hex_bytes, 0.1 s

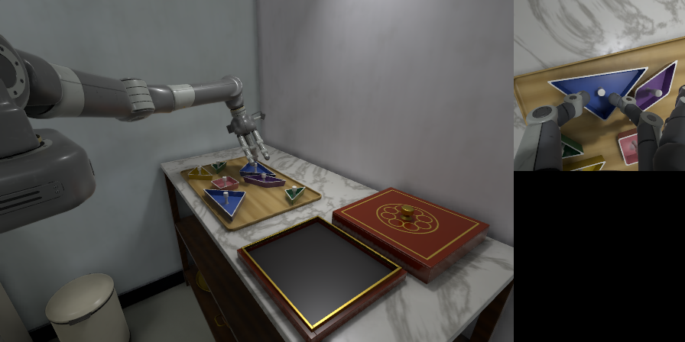R -33 351 1046, 26 97 4, 25 -3 -97, 31, tips 0 -28 176, 30 125 157, 0 26 178, -30 125 157. Camera 1241, -2 38 92, 100 5 0

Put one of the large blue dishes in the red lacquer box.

80980E8007F97FF819CBF800800800800800800800800800800800800
